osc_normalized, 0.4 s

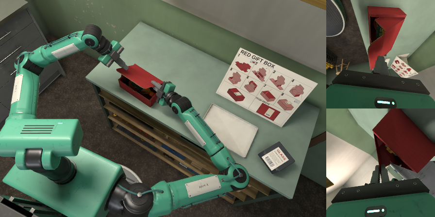R 604 -63 128, 42 87 -26, -61 5 -79, 6. L 579 74 215, 13 -57 -81, 92 -24 32, 0. Base. Camera 32 -320 1060, 44 15 -88, 41 -91 5

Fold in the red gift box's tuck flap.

[0.001, -0.006, -0.001, 0.000, 0.000, 0.000, 0.99, -0.148, -0.353, -0.089, 0.198, 0.183, 0.091, 1.00, 0.000, 0.000, 0.000]
